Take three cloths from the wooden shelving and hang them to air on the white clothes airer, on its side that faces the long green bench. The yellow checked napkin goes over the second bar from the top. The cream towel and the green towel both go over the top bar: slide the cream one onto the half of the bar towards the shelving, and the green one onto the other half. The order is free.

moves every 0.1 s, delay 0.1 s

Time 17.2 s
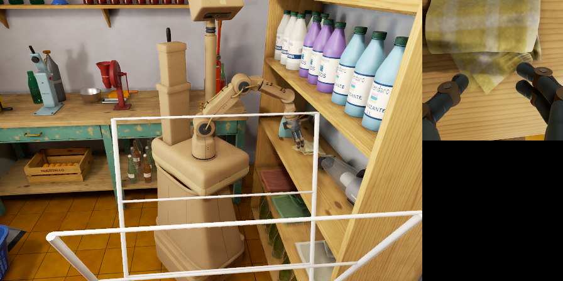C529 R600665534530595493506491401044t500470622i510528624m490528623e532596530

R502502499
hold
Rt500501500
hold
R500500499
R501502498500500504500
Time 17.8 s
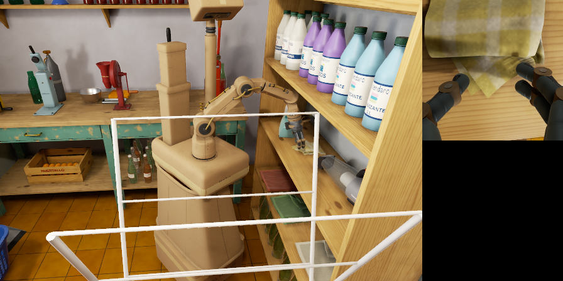C529 R601665534528596494506492401043t500471622i510528624m490528623e534597530

R502504498501501507500
R503505498502501508500
R502505498501500507500
R500505499501500504500
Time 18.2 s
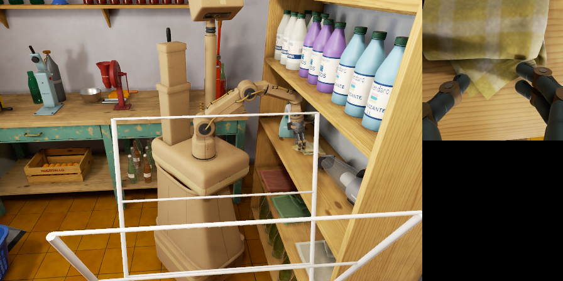C529 R602667534520598495506494400042t500471622i510528624m490528623e538602529

R499505499
R499505499
R500505499
R500506499
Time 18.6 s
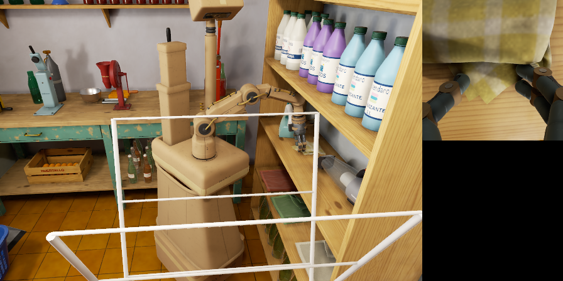C529 R602669534516599496506495400042t500471622i510528624m490528623e540605529

R500500499
hold
hold
hold
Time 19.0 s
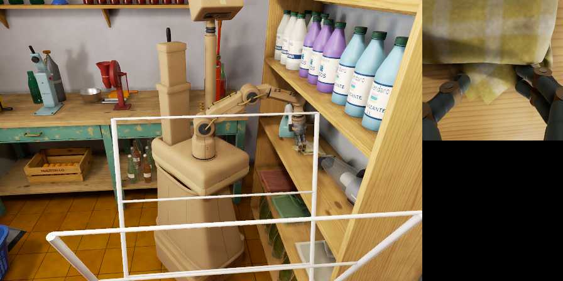C529 R602669534516599496506495400042t500472622i510528624m490528623e540605529

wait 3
R499502499t500502500i500496499m500497500
Rt500505500i500494499m500495500
hold
Ri500495500m500495500
Rt500505500i500496500m500495500
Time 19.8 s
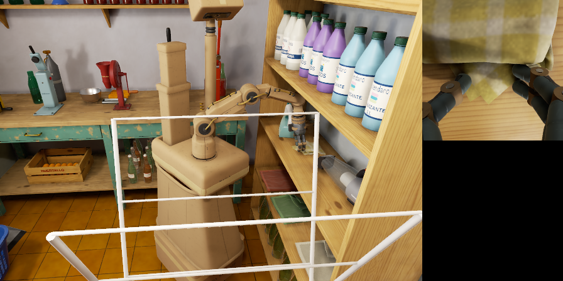C529 R602669534516599496506495400037t500473622i510524623m490525623e540605529

Ri500496500m500495500
Rt500505500i500496500m500495500
Rt500505500i500496500m500495500
Rt500505500i500496500m500495500
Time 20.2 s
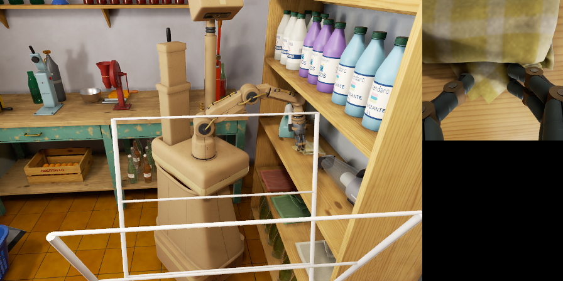C529 R602669534516599496506495400029t500476622i510519623m490519623e540605529

Rt500505500i500496500m500495500
Rt500505500i500496500m500495500
Rt500505500i500496500m500495500
Rt500505500i500496500m500495500
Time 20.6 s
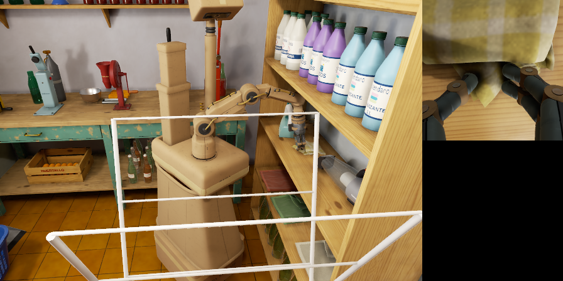C529 R602669534516599496506495400021t500479622i510515623m490514623e540605529

Rt500505500i500496500m500495500
Rt500505500i500496500m500495500
Rt500506500i500496500m500495500
Rt500506500i500496500m500495500
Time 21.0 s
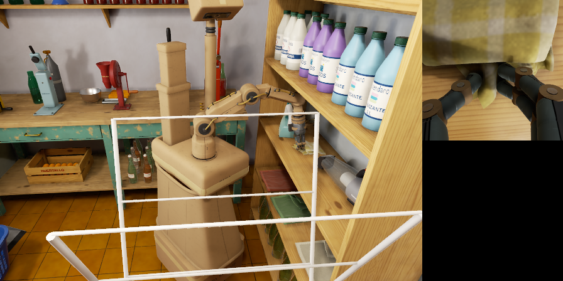C529 R602669534516599496506495400013t500483622i510511623m490509623e540605529

Rt500506500i500496500m500495500
R500502499t500506500i500495500m500495500
Rt500506500i500495500m500495500
Rt500506500i500495500m500494500
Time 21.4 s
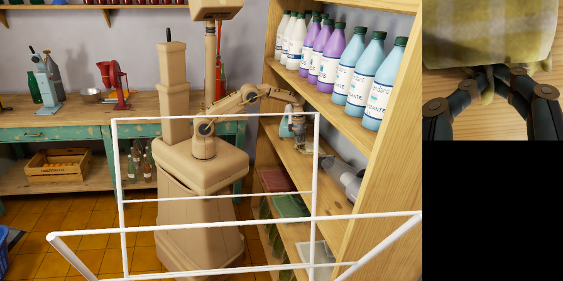C529 R602669533516599496506494400001t500490623i510506623m490505623e540605529

Rt500506500i500495500
Rt500507499i500495500m500494499
Rt500505499i500497499m500496499
Rt500517491i500487493m500486493
Rt500528480i500477486m500476486
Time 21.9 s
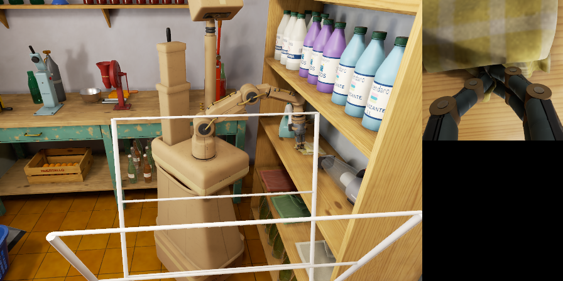C529 R602669533516599495506494400000t500493624i510504625m490504624e540605529

Rt500536471i500471480m500470480
R500501499500500498500t500534472
R499499499499500495500
R498496499498500493500t500532474
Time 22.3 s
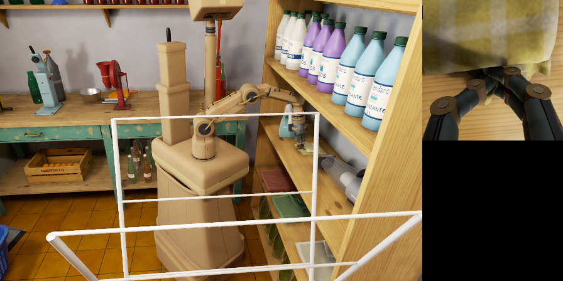C529 R602669533517598495506494400000t500496622i510502623m490503623e540604529

R497493498499499492500
R495491498499499491500t500527480i500476485m500475485
R494490498498499490500t500523486i500481489m500480489
R492489499498499490500t500517490i500485492m500484492
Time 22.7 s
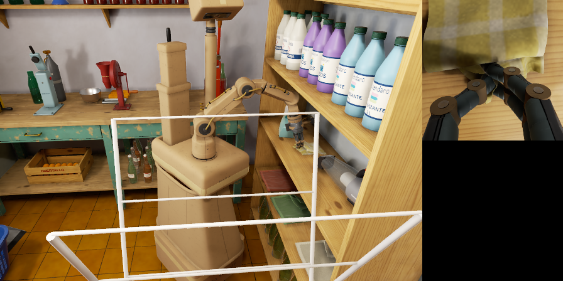C529 R601666533529596493506491401000t500497621i510502623m490502623e533597529

R489488499499499490500t500516491i500486493m500485492
R488487498499499490500
R487487498499499491500
R488489498499499492500t500517491
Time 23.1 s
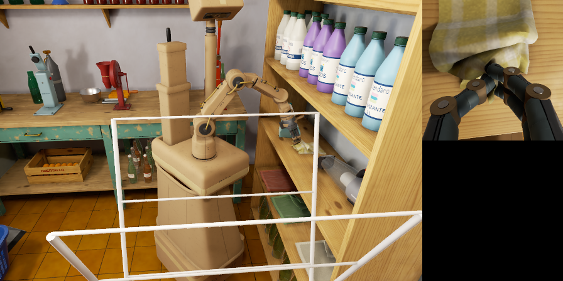C529 R597661533544590492506488401000t500496622i510502623m490502624e524589529

R490491499499499494500
R494495499500500497500
hold
R500500499500500500500
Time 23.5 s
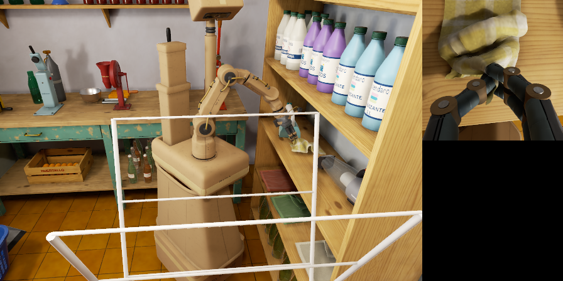C529 R593657533552585491506486401000t500497622i510502623m490503624e516585528

hold
R498499497
R492495487500503500500
R485491477500507501500
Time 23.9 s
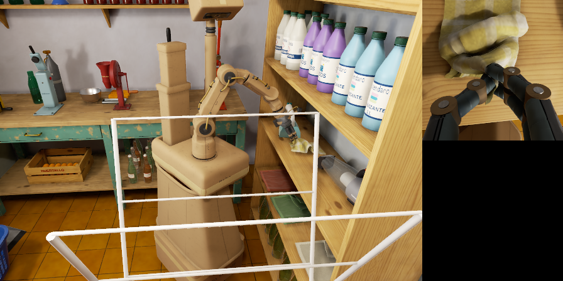C529 R593657533552585491506486401000t500497622i510502623m490503624e516585528

R479489470500510501500
R475488466500512501500t500520488i500483491m500482490
R473487462499513501500t500523485i500481489m500479488
R472487460499514501500t500526482i500478487m500477486
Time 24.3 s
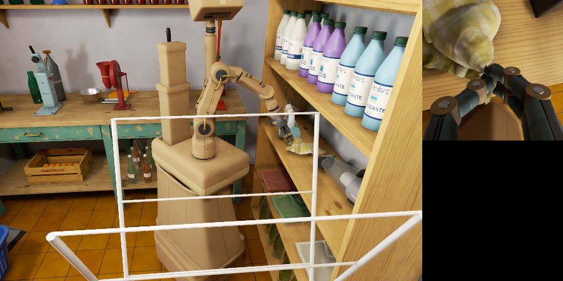C529 R584652521550585485493487401000t500497622i510502623m490503624e507582525

R471487459499515501500t500528479i500476485m500474484
R471487459498515500500t500531475i500474482m500472481
R471487458498516499500t500532474i500473481m500471480
R472487457498517498500
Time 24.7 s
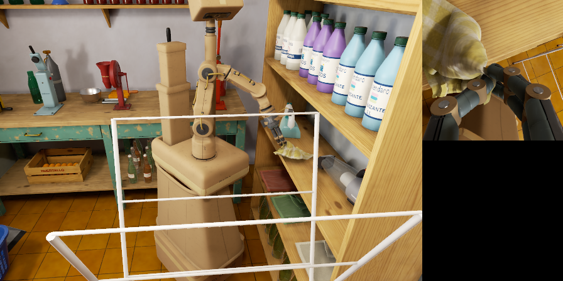C529 R572647503545585474472485405000t500497622i510502623m490503624e496580523

R474487457497517497500
R474487456497517497500
R474486456497518496500
R474485457496518496500
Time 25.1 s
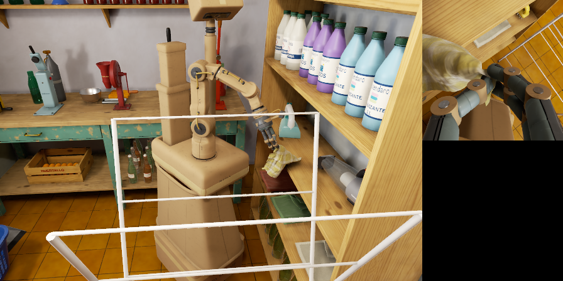C529 R560641485541582461449485415000t500497622i510502623m490502624e489580525

R473485457496518496500
R473485457496518495500
R472485458495518494500
R472485459495518494500
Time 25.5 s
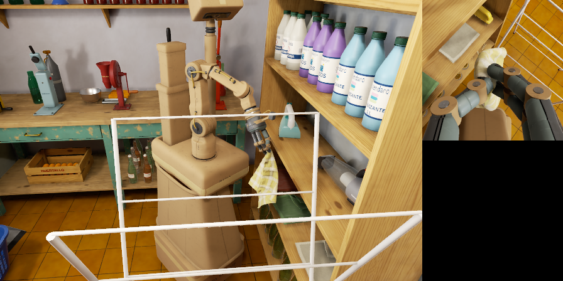C529 R549634467535577447428486432000t500497622i510502623m490502624e487580528

R471484459495518494500
R470484459495517494500
R469485460494517494500
R469486462494517494500
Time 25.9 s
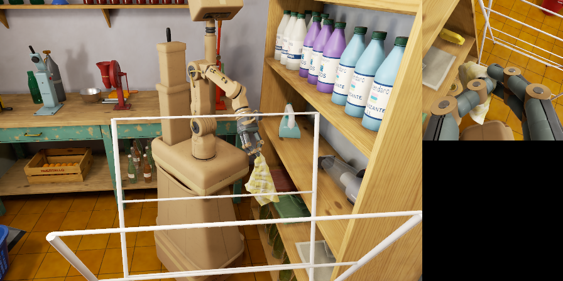C529 R536628450527570434412490453000t500497622i510502623m490502624e489580528

R469486464494516494500
R470487466495515494500
R472488471495513494500
R476490476495511495500
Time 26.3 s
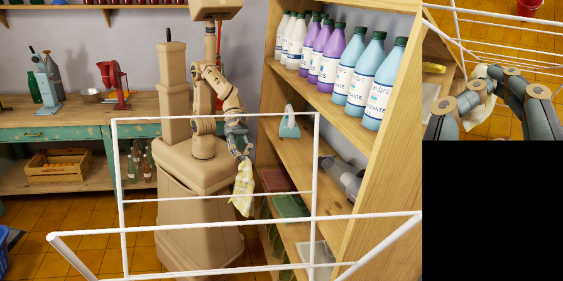C529 R523622434517563424403496475000t500497622i510502623m490503624e492580525

R485494485497507498500
hold
Rt500527480i500477486m500475484
Rt500522485i500481489m500479487
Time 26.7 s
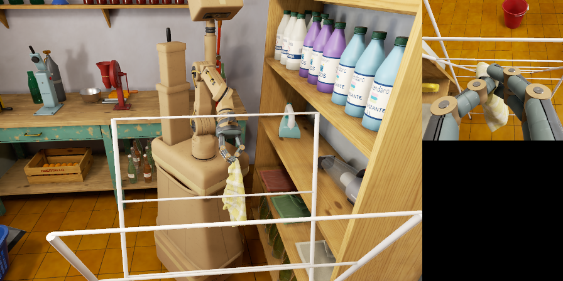C529 R516619428512559420401499485000t500497622i510502623m490503624e493580523

Rt500517490i500486492m500484491
Rt500516491i500486493m500484492
R500501498
R500502489499501500500
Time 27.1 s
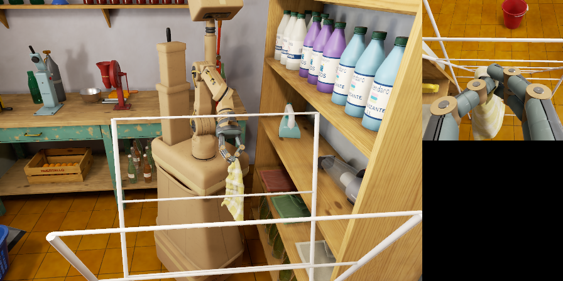C529 R516619428511559420401499486000t500497622i510502623m490503624e493580523

R500504478498502500500
R501506468497502500500
R502505461495502501500t500519488i500484491m500482489
R502503458494503501500t500522485i500481489m500479487
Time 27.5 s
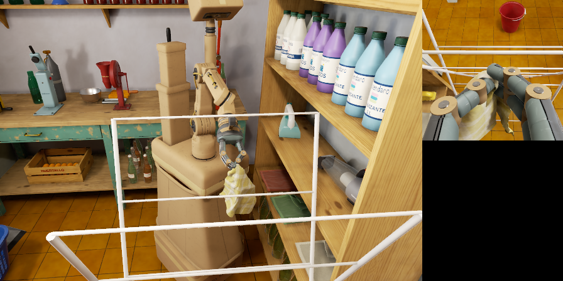C529 R517620420510557418401499488000t500497622i510502623m490503625e495580516

R501500457493503500500t500525482i500479487m500476485
R500497458493503500500t500528479i500476485m500474483
R500494459492503499500t500530476i500474483m500472481
R501492461491503499500t500531475i500473482m500471480
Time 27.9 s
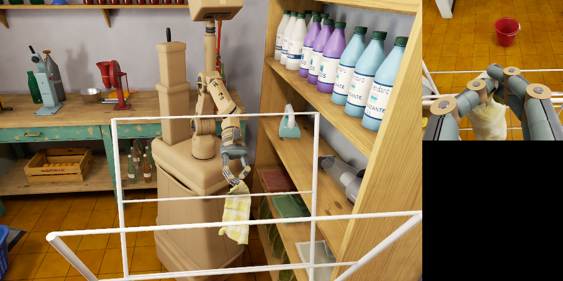C529 R517621402505550413400497492000t500497622i510502623m490503624e499585501

R500491463490503500500
R499490466490503500500
R499490468490502499500
R499490470490502499500
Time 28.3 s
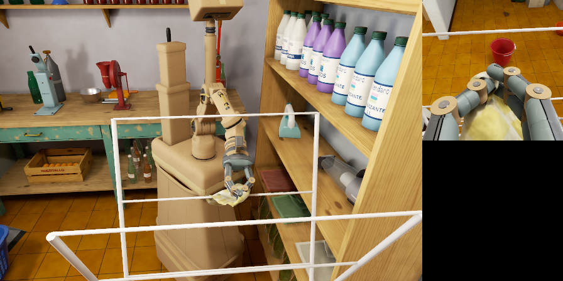C529 R518617386502538407400497497000t500497622i510501623m490502624e502592489

R498489472490502499500
R498489475490502499500
R498489477490502499500
R497489480491502499500
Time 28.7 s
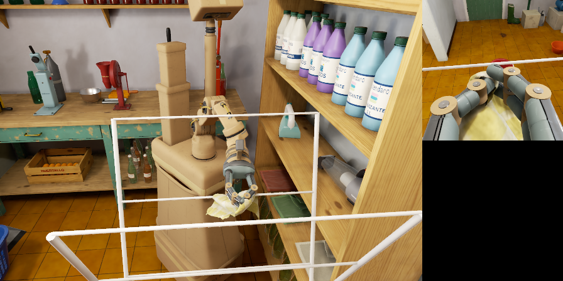C529 R517613374499524403400498500000t500497622i510501623m490502624e504601481

R497490483491502499500
R497491487492501500500t500528479i500476485m500474483
R497493491493501500500t500526481i500478487m500476485
R498495494t500523485i500481489m500479487
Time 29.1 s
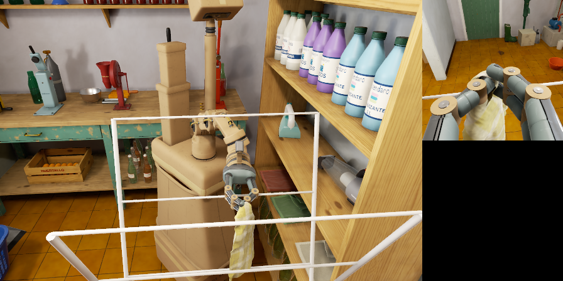C529 R516608367497512401400499503000t500497622i510501623m490502624e505610474

Rt500518490i500486493m500484491
Rt500516491i500487494m500485492
hold
hold
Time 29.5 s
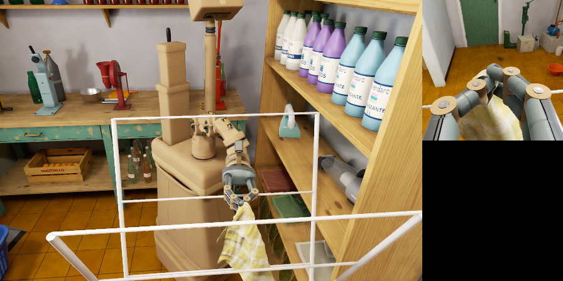C529 R516607366497509400400499503000t500497622i510501623m490502624e505614473

Ri500487493
hold
R500500500
hold
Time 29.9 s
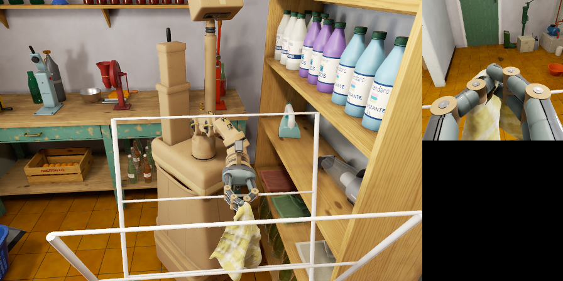C529 R516607366497509400400499503000t500496622i510501623m490502624e505614473

hold
hold
hold
hold
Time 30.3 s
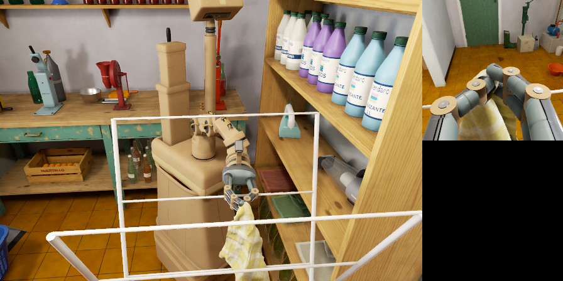C529 R516607366497509400400499503000t500496622i510501623m490502624e505613473

hold
hold
hold
hold
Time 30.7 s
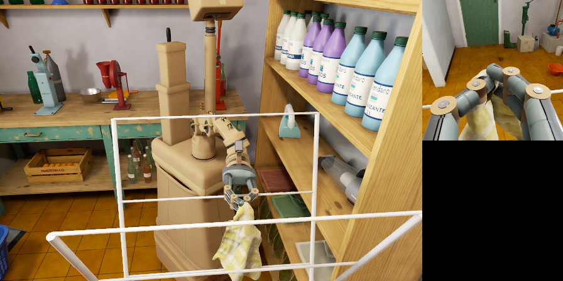C529 R516607366497509400400499503000t500496622i510501623m490502624e505613473

hold
hold
hold
hold
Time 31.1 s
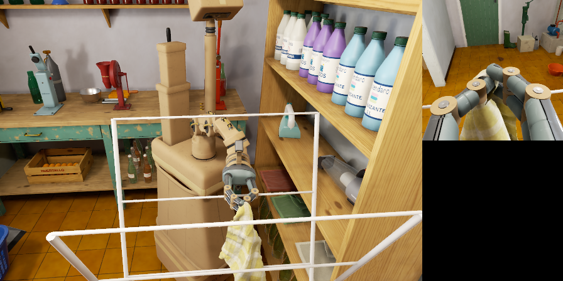C529 R516607366497509400400499503000t500496622i510501623m490502624e505613473

hold
hold
hold
hold
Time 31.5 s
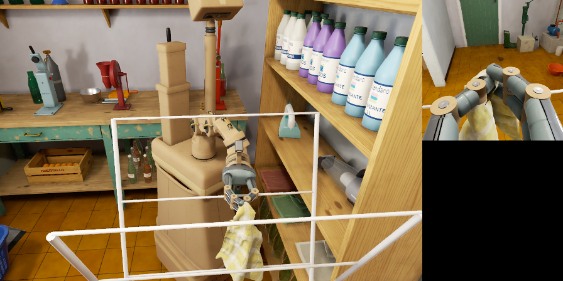C529 R516607366497509400400499503000t500496622i510501623m490502624e505613473

hold
hold
hold
hold
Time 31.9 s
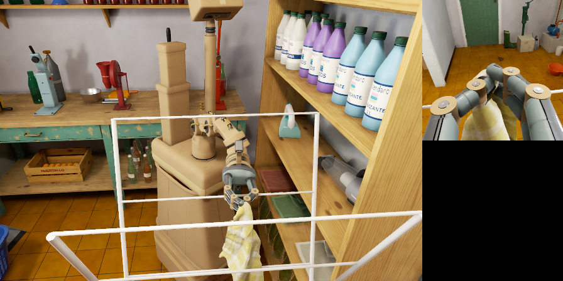C529 R516607366497509400400499503000t500496622i510501623m490502624e505613473

hold
hold
hold
hold
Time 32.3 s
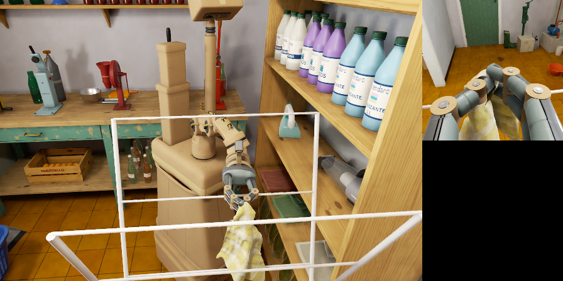C529 R516607366497509400400499503000t500496622i510501623m490502624e505613473

hold
R499502503502499500500
R499504507505499500500
R499505511508499500500
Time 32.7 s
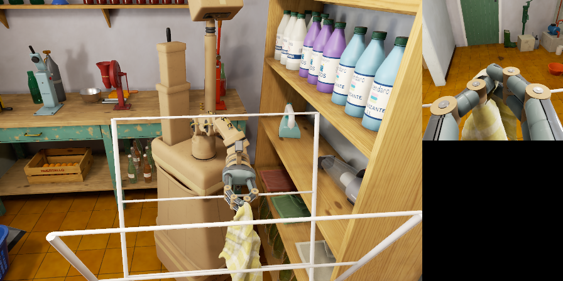C529 R516607366497510401400499503000t500496622i510501623m490502624e505612473

R499507514509499501500
R498509518510499501500
R498511521512498500500t500518489i500486492m500484490
R497513524512498500500t500521486i500483490m500481488
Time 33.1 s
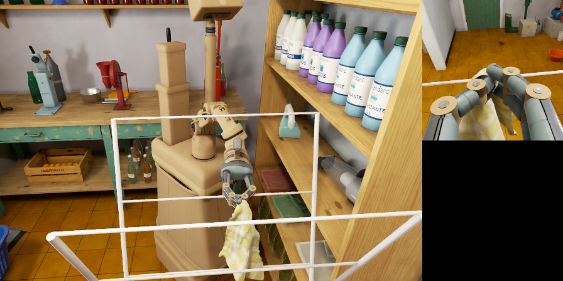C529 R515610372498522403400498501000t500496622i510501623m490502624e503602479

R497514527512498500500t500524483i500480488m500478486
R498515530513497499500t500527481i500478487m500476485
R498515531512497499500t500529477i500476484m500474482
R498513531510498499500t500531474i500473482m500472480
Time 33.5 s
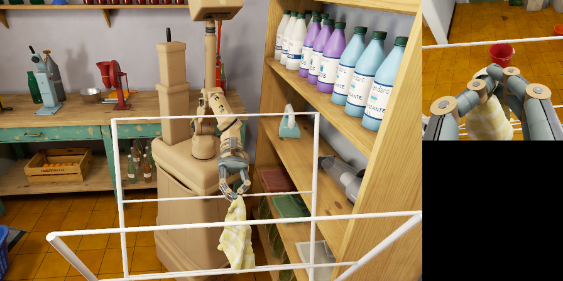C529 R514617384502540408400499497000t500497622i510501623m490502624e501593488

R498510531509498500500
R498507531508498500500
R497506530507499500500
R498506529506499500500
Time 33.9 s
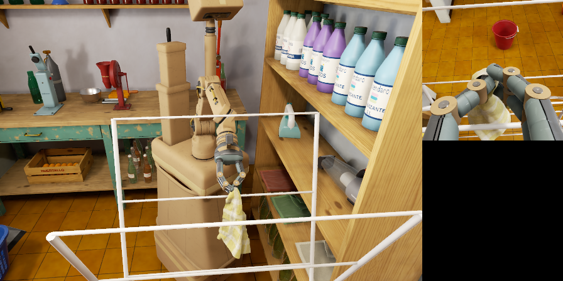C529 R513621398505551414400500494000t500497622i510501623m490502624e498586498

R498506528505500500500
R498507526504500500500
R498510525504500500500
R498512523504501500500
